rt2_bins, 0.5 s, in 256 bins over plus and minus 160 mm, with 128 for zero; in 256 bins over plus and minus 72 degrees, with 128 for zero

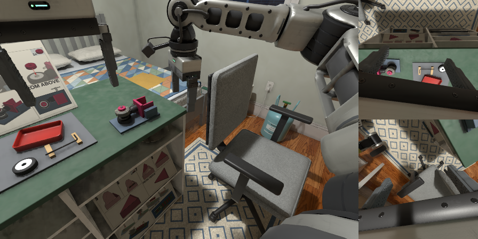R 451 -282 990, 0 0 -100, 97 -23 0, 110. L 401 -38 1106, 0 0 -100, 0 100 0, 110. Base. Camera 112 -48 1217, 67 -44 -60, -55 -84 0

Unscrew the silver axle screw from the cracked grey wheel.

0 129 129 128 128 128 128 0 128 129 128 128 128 128 0 194 128 128
